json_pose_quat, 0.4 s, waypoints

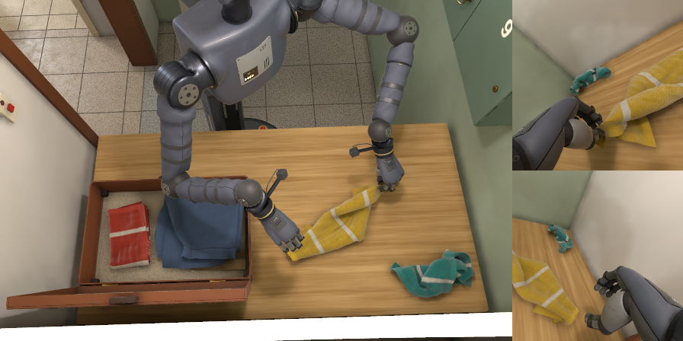R 526 -216 233, 13 11 -99, 99 6 14, 43, tips 15 18 124, 21 76 125, 4 76 125, -12 77 122, -28 79 109. L 589 165 86, 11 -3 -99, -96 25 -11, 0, tips 14 -43 124, 23 -58 126, 4 -58 127, -12 -49 122, -27 -51 110. Base. Camera 661 -430 1402, -28 21 -94, 65 76 -2
{"right": {"position": [0.526, -0.216, 0.233], "rotation": [0.010, 0.680, 0.728, 0.085], "gripper": 0.043, "thumb": [0.015, 0.018, 0.124], "index": [0.021, 0.076, 0.125], "middle": [0.004, 0.076, 0.125], "ring": [-0.012, 0.077, 0.122], "little": [-0.028, 0.079, 0.109]}, "left": {"position": [0.589, 0.165, 0.086], "rotation": [0.034, -0.611, 0.790, -0.043], "gripper": 0.000, "thumb": [0.014, -0.043, 0.124], "index": [0.023, -0.058, 0.126], "middle": [0.004, -0.058, 0.127], "ring": [-0.012, -0.049, 0.122], "little": [-0.027, -0.051, 0.110]}, "base": [0.000, 0.000, 0.000]}

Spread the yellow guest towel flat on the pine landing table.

{"right": {"position": [0.525, -0.216, 0.233], "gripper": 0.044, "thumb": [0.015, 0.017, 0.124]}, "left": {"position": [0.585, 0.162, 0.147], "rotation": [0.049, -0.617, 0.783, -0.058], "thumb": [0.022, -0.085, 0.096], "index": [0.019, -0.033, 0.113], "middle": [0.005, -0.041, 0.118]}}
